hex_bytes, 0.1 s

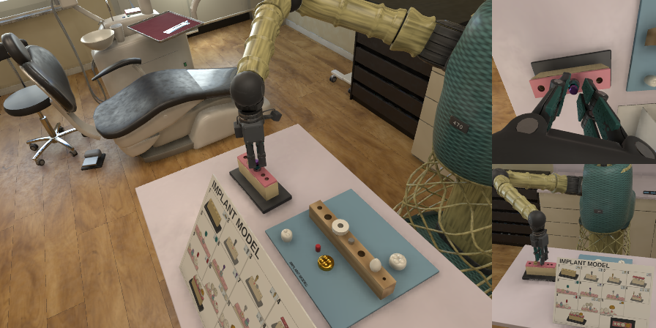R -51 671 772, 0 100 0, 9 0 -100, 24. Base. Camera 794, -8 66 74, 99 12 0

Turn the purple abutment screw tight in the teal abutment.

7F37FA7FB7FF80158EC9E800800800
